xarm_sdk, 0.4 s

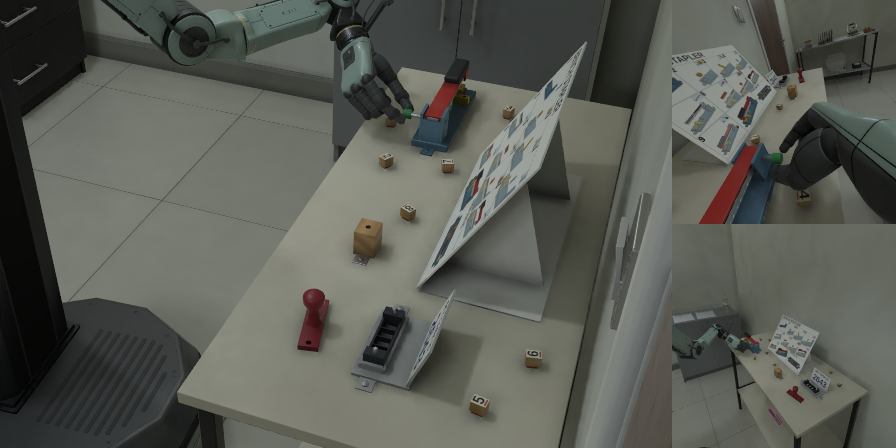R 641 301 60, 75 -11 -65, -15 -99 -1, 12, tips 19 34 149, 21 78 150, 8 52 89, -13 48 79. Base. Camera 900 -1191 911, -20 78 -60, 96 26 2
arm.set_servo_cartesian([640.9, 300.5, 60.3, -179.2, -49.7, -9.3])
arm.set_gripper_position(89)
arm.move_thumb(19.3, 33.9, 149.0)
arm.move_index(20.8, 78.2, 150.3)
arm.move_middle(8.3, 51.9, 89.0)
arm.move_ring(-13.4, 48.4, 79.1)
base.move(0.0, 0.0, 0.0)

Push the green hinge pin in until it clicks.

arm.set_servo_cartesian([627.6, 305.7, 58.0, -179.2, -49.7, -9.3])
arm.set_gripper_position(86)
arm.move_thumb(19.0, 34.2, 149.1)
arm.move_index(21.0, 78.1, 150.3)
arm.move_middle(8.3, 51.9, 89.3)
arm.move_ring(-13.4, 48.4, 79.0)
